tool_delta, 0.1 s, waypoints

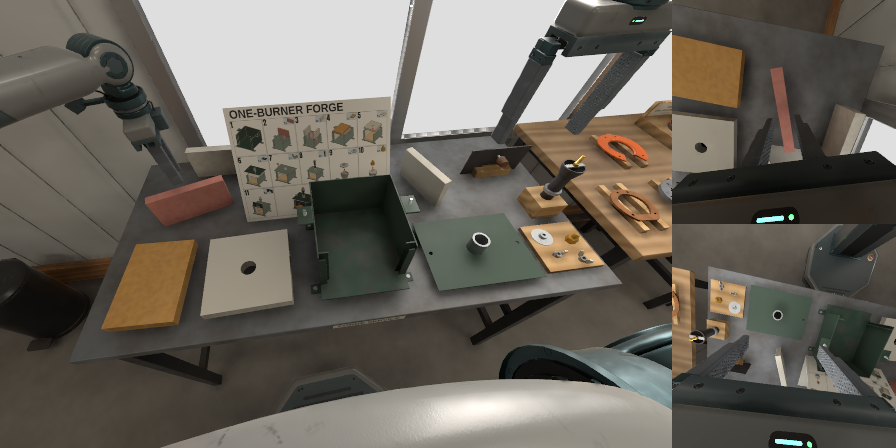R 332 251 380, 0 100 0, -98 0 -19, 128. L -405 454 498, 0 100 0, -44 0 90, 38. Base. Camera 1349, 0 80 60, 100 0 0

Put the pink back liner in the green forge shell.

R500499500 L500501503499500500500
